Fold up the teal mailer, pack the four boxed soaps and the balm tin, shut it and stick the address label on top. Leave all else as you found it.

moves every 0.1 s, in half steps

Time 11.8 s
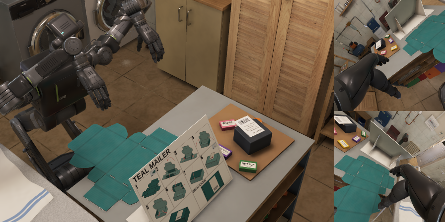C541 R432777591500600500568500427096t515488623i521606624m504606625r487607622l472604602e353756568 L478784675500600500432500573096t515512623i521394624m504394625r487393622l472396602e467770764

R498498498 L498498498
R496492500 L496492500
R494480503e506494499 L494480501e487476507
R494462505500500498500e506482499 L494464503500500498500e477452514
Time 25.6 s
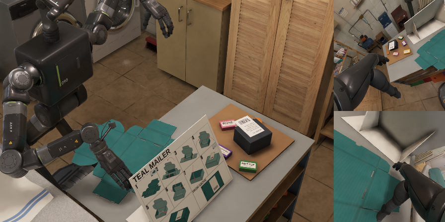C541 R448841547499600501578501438096t515468611i521625612m504625613r487626609l471621588e355811539 L488753674500600500419500559096t515512623i521394624m504394625r487393622l472396602e450728761

R504480500
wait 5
R500500498
hold
hold
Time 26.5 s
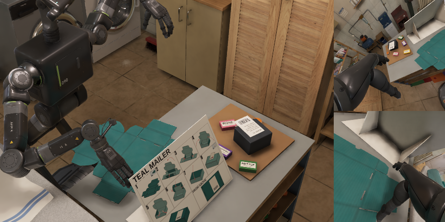C541 R449838547499600501578501438096t515468611i521625612m504625612r487626609l471621588e356810538 L488753674500600500419500559096t515512623i521394624m504394625r487393622l472396602e450728761

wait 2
Li501500500r500508501l500501501
Li502500500m501500500r500538496l502520507
Lm502500500r502562471l505552498
Li502500500r503551451l507561471
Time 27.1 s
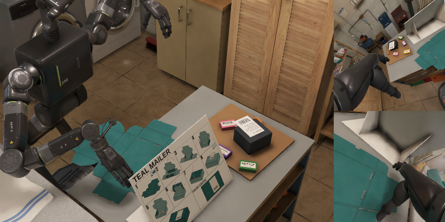C541 R449838547499600501578501438096t515468611i521625612m504625612r487626609l471621588e356810538 L488753674500600500419500559096t515512623i523394624m505394625r488449604l475438606e450728761

Lr503523453l505538452
Ll502511465
Ll500499484
Lr500500498
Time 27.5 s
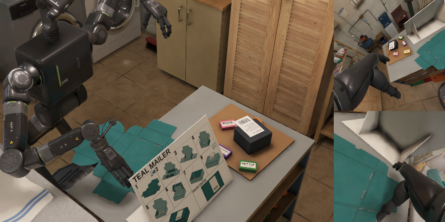C541 R449838547499600501578501438096t515468611i521625612m504625612r487626609l471621588e356810538 L488753674500600500419500559096t515512623i524395624m506394625r490460567l479461561e450728761

Rt500501501 Lr500500499
Rt500504504i501495505m500498503r500491504l500499501 Ll500500499
Rt501510507i502490508m501492507r500455507l501479514
Rt499515509i502484510m502486510r501423483l505443514
Rt499515508m502484510r502432459l508424484
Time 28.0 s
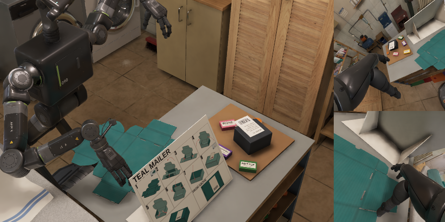C541 R449838547499600501578501438096t515478618i523615620m505617619r490575613l473593604e356810538 L488753674500600500419500559096t515512623i524395624m506394625r490460566l478461560e450728761

Rt501510505i500491505r499465456l506446457
Ri500496502r501491478l503479461
Rt500502500r501499493l500498482
Rr501500498l501500496
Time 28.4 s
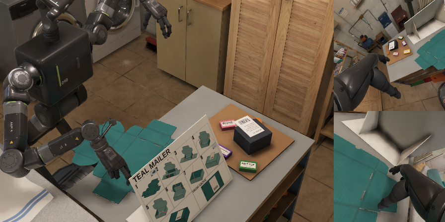C541 R449838547499600501578501438096t516488623i524606624m506606626r489540570l478539562e356810538 L488753674500600500419500559096t515512623i524395624m506394625r490460566l478461560e450728761

Rr501500498l501500498 B497497505
Rt502499500r500500498 B487490518
Rr500500498 B476481533
Rr500500498 B470476541
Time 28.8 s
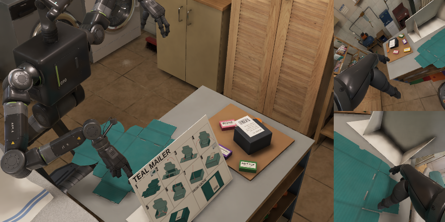C541 R449839550498600501581502442096t516487623i524606624m506606626r490540568l479539560e356810537 L484754678499600500417499555096t515512623i524395624m506394625r490460566l478461560e439728764

Rr500500498 B474478536
Rt499500500 B484487522
R510504497500500502500
Rt499501500
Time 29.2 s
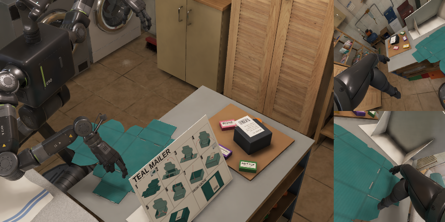C541 R443838554500600501585501447096t516487623i524606624m506606626r490540566l479539560e355810535 L467752684501600500413501549096t515512623i524395624m506394625r490460566l478461560e422727767

hold
hold
hold
hold
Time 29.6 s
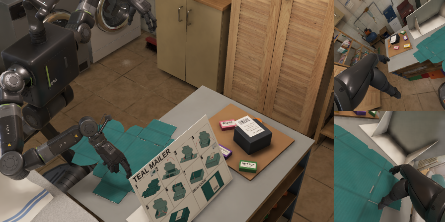C541 R446838554499600501585502447096t515488623i524606624m506606626r490540566l479539560e355810535 L471754685500600499413500549096t515512623i524395624m506394625r490460566l478461560e422728768

hold
hold
hold
hold
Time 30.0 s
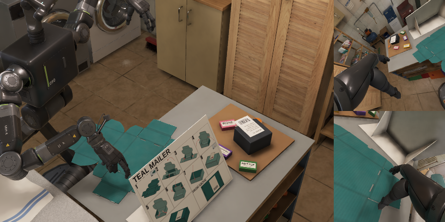C541 R446838554499600501585502447096t515488623i524606624m506606626r490540566l479539560e355810535 L471753685500600500413500549096t515512623i524395624m506394625r490460566l478461560e422728768

hold
L500500498
L508510495496502502500
L521528488492504505500
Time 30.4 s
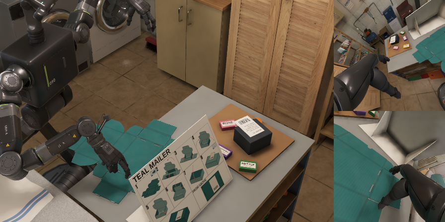C541 R446838554499600501585501447096t515488623i524606624m506606626r490540566l479539560e355810535 L471755684499600498413500550096t515512623i524395624m506394625r490460566l478461560e423728768

L534550481487504509500
L542572476481506514500
L546592470475506516500
L543612464471506519500
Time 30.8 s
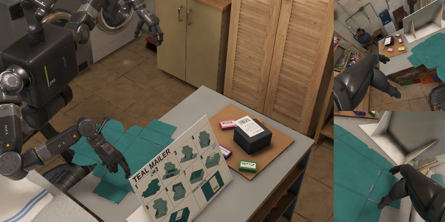C541 R446838554499600501585502447096t515488623i524606624m506606626r490540566l479539560e355810535 L480770679489598485415499553096t515512623i524395624m506394625r490460566l478461560e431737769

L535626459470506521500e555602511
L522640454466506523500e549620512
L506650451462504523500
L488648451460500526500
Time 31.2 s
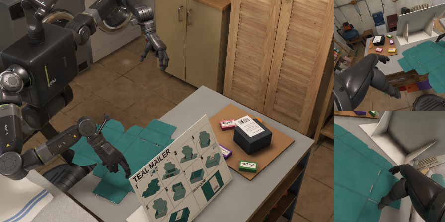C541 R446838554499600501585502447096t515488623i524606624m506606626r490540566l479539560e355810535 L483798669473589463418499557096t515512623i524395624m506394625r490460566l478461560e441759771

L467646449458498526500e503640508
L453632450460496526500e488634503
L440618453462494523500e472630502
L436594457464494521500e462612501
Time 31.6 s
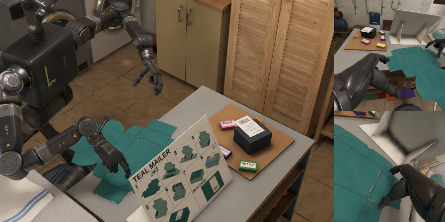C541 R446838554499600501585502447096t515488623i524606624m506606626r490540566l479539560e355810535 L473823659461570440416500555096t515512623i524395624m506394625r490460566l478461560e439785772

L435578466468492519500
L441560471471492517500
L450542478477492514500
L462526483485494511500
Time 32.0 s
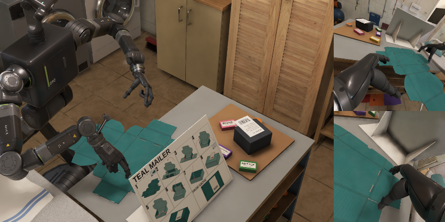C541 R446838554499600501585502447096t515488623i524606624m506606626r490540566l479539560e355810535 L462833653457553427414500550096t515512623i524395624m506394625r490460566l478461560e430802772

L475516490491496507500
L490506495
hold
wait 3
L500496498
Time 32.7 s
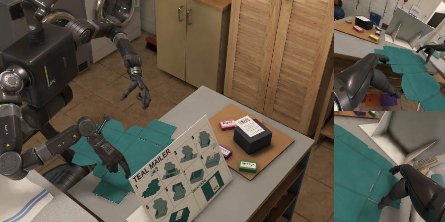C541 R446838554499600501585502447096t515488623i524606624m506606626r490540566l479539560e355810535 L460835652457550425413500549096t515512623i524395624m506394625r490460566l478461560e427805772

hold
hold
hold
R520500502502470500500t500508502i500492501m500496500 L470518505485500509500t500496501i500507501m500504500e468512507
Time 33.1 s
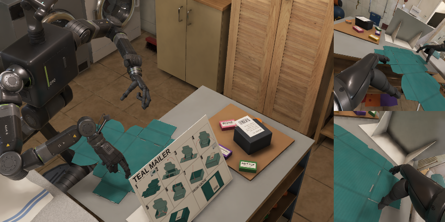C541 R446838554499600501585502447096t515488623i524606624m506606626r490540566l479539560e355810535 L460834652457550425413500549096t515512623i524395624m506394625r490460566l478461560e428805772

R541502507502442500500t500513502i500487501m500490500 L443536511471500519500t500490501i500513501m500510500e406560502
R555502507502424500500t499514501i500486500m500489499 L423550519462498523500t500489501i500514500m500512500e342606484
R557504509504418500500i500488500m500489500 L417548519458500524500t500487500i500511500m500512500e307620454
R561502509506412497500t500504500i500488500m500488500 L415554517458500524500t500488500i500512500m500512500
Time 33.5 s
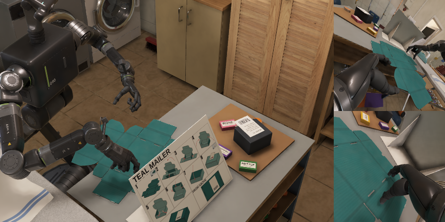C541 R455839556497600502599503490073t515503626i523589625m506594625r490540566l479539560e359808535 L447842655452526416413499549075t515499624i524411625m506407625r490460566l478461560e402822768

R565502506506408497500i500494500m500488500 L416556509460500522500t500488500i500506500m500512500
R569504508504404498500t500501498i500495500m500489500 L428566498466500519500t500494500i500505500m500506500
R573504510504402498500t500508499i500497500m500495500 L448578478t500496500i500503500m500505500
R567504510504410498500t500502500i500498500m500499500 L471574468t499500500i500501500m500501500
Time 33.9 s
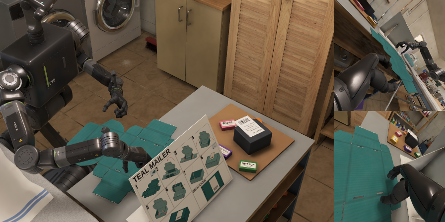C541 R468840558496600503585502552058t515507624i523580625m506580625r490540566l479539560e375805539 L432854654451500413413500549055t515489624i524419625m506418625r490460566l478461560e376834753

R559502509504422498500t500511500i500493500m500494499r500501498l500501499 L488546477500502500500t500491499i499504499m500505499r500500498l501500499
R549502508502432500500t500504500i500499500m500499500r500501500l500501500 L495518492t500497500i500501500m500502500r499500500
R539502507502444500500t500504500i500501500 Lt501492500i500505500m500504500r500500499
R522500504500466498500r500500501l500500501 Lt500502500i500499500m501499500r500500501
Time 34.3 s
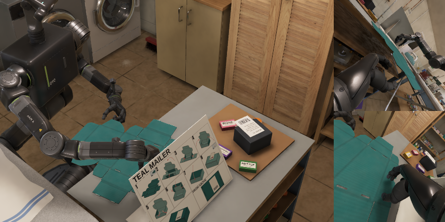C541 R478841560495600504551500586049t515514624i523578625m506579625r490541566l479540559e397797551 L430860651451499413413500549046t515483624i524422625m506422625r490460566l479461559e375836749

L500498500
hold
R498500496500500500500
hold
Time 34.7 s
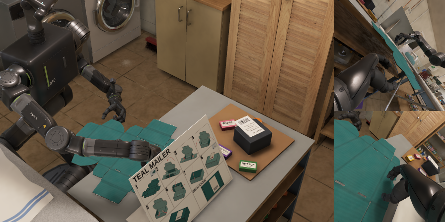C541 R479841560495600503546500589050t515514624i523579625m506579625r490541566l479539560e399795553 L430860651451500413413500549050t515485624i523421625m507420625r490460566l479461559e375836749

hold
R500500500 L497498494
R500514498 L479498464
R500528496 L460500429
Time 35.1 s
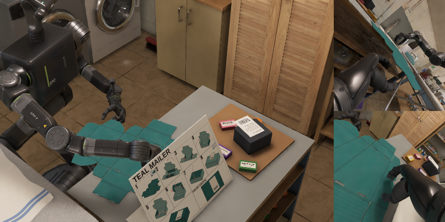C541 R479841560495600503546500589050t515514624i523579625m506579625r490541566l479539560e399796553 L429860649451500413413500549050t515485624i523421625m507420625r490460566l479461559e375837748

R499536494 L448500406
R499534494 L448498404e488522459
R500526498498500498500 L450496410e491520461
R500518500 L451496416e491518461
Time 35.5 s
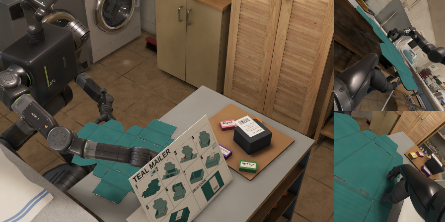C541 R479848559496600503546499589050t515514624i523579625m506579625r490541566l479539560e400798555 L419860630451500413413500549050t515486624i523421625m507420625r490460566l479461559e372841740

R500514500 L453494418e501518464
R500518498 L455488424e512516475
L471456448502500502500e535508505
R500518498m500502501 L492420479505500506500e566498538
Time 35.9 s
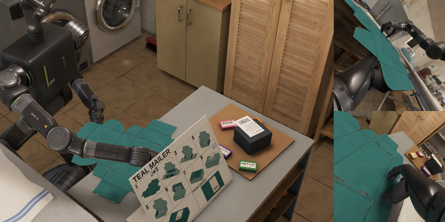C541 R479848559497600502546500589050t515513624i523579625m507578624r490541566l479539560e400798555 L410856616451500413413499549050t515486624i523421625m507420625r490460566l479461559e374844735

Rt499501500 L509404493505500508500e559498537
L515410493505500508500e508502499
R498518498t499502500m499503502 L521420488505500510500e462510461
L530416481507500511500e467518443
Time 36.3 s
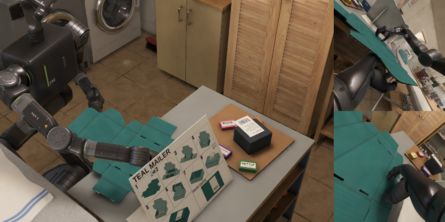C541 R479848559497600502546500589050t515513624i523579625m507578624r490541566l479539560e400798555 L412838615450500413413494550050t515486624i523421625m507420625r490460566l479461559e378845736

Rt499503500 L544410476507500511500i501500501e504528435
L556406471507498511500e548534430
Rm500503502 L563412466507498511500e584536428
Rm500504502 L571420460507500511500e618530430
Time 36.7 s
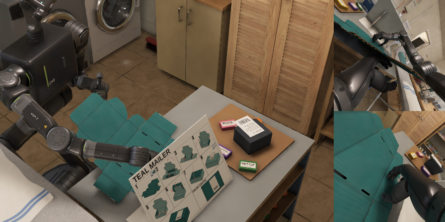C541 R479848559497600502546500589050t515514624i523579625m506578625r490541566l479539560e400798555 L421821610451500413414485549050t515485624i524422626m507420625r490460566l479461559e385851723

L578424455507500511500i500499500e645518431
Rt499503500 L582432453507500513500e659498440
L584440453507500513500e656484442
L588446450507500513500i500498499e648468445
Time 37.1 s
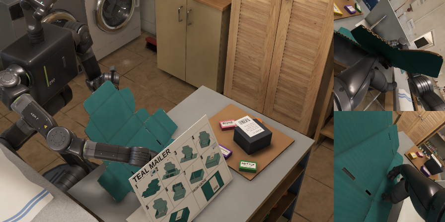C541 R479848559497600502546500589050t515514624i523579625m506579625r490541566l479539560e400798555 L437807601450500413416476548050t515485624i524422626m507420625r490460566l479461559e415851711

Rm500505502 L584454453507500513500e618464446
L556470469e567474464
L515496493
Rt498503500 L468532519
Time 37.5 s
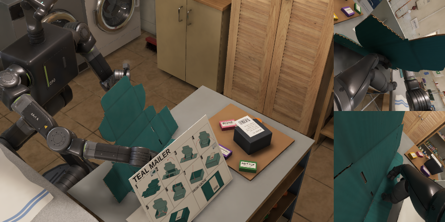C541 R479848559497600502546499589050t516514624i523579625m507579625r490541566l479539560e400798555 L448801595450499413418469547050t515485624i524421625m507420625r490460566l479461559e430847704

L435560538500498498500
L422578547497500494500
Rm499505503 L424584545495500492500
L431590540493500491500
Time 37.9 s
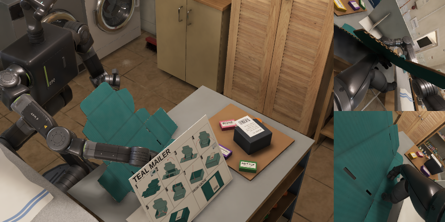C541 R479848559497600502546499589050t515514624i523579625m506579625r490541566l479539560e400798555 L434815603451500413416473547051t515485624i524420625m507420625r490460566l479461559e413851719

L433596536493500489500
Rt498503500 L439598535493502487500i500500501
Rm500506502 L447590533493502487500
L468556521i500501500
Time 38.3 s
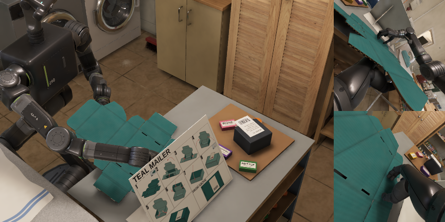C541 R479848559497600503546499589049t515514624i523579625m506579625r490541566l479539560e400798555 L421834610451500413414482549051t515485624i524419626m507420625r490460566l479461559e402847737

L489522507
L502502498
hold
Rm500506502
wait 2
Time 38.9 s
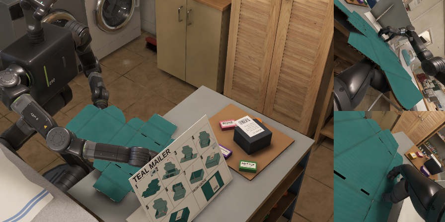C541 R479848559497600502546499589049t515515625i523579625m506579625r490541566l479539560e400798555 L419837611451500413414484549050t515486624i524421625m507420625r490460566l479461559e401845739

Rm500507502 L506500495
hold
Rt498502500 L506500497
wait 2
R498514500
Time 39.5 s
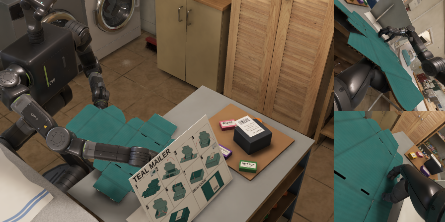C541 R479848559497600502546499589049t515515625i523579625m506579625r490541566l479539560e400798555 L420837611450500413414484549050t515486624i524421625m507420625r490460566l479461559e402846739

R486482497t498495500i500506500m500513501
R467448495500498502500t498488499i500512500m500521500
R440440503498494496500t500482499i500516500m500521498
R417458517497490492500t502484500i500512500m500509499
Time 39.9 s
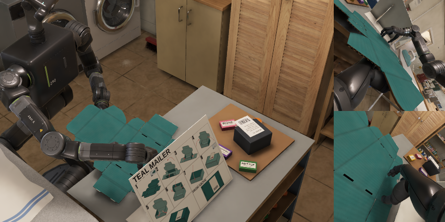C541 R474841559498600502545500589076t513504624i523591626m506599626r490541566l479539560e392799548 L420837611451500413414483549050t515486624i524421625m507420625r490460566l479461559e402846739

R398488529495486490500i500508500m500501500e395536445
R394504531495484490500m500497500e391532451
R404524528497486492500
R426538524499490494500
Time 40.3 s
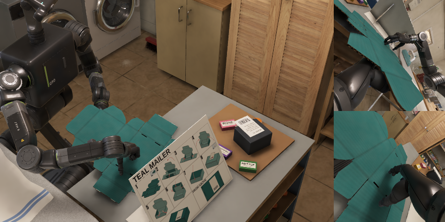C541 R454841564505600498536500593090t515494624i524599626m506600625r490541566l479539560e372806538 L420837611450500413414484549050t515486624i524420625m507420625r490460566l479461559e402846739

R453550516500494496500
R479562508 L502498500
R494554503i502499500 L519472488505500508500e504508478
R500532500498498502500i502498500 L544434476510500517500e513522443
